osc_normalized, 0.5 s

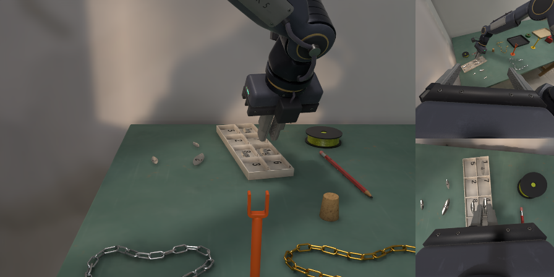R 653 -219 870, 22 48 -85, 91 -42 0, 10. L 398 32 1198, 47 -74 -48, -87 -49 -11, 110. Camera 121 -756 1143, 56 75 -36, 80 -60 0

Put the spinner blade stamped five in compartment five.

[0.057, 0.114, -0.148, -0.005, -0.008, -0.013, 0.75, 0.000, 0.000, 0.000, 0.000, 0.000, 0.000, -1.00]
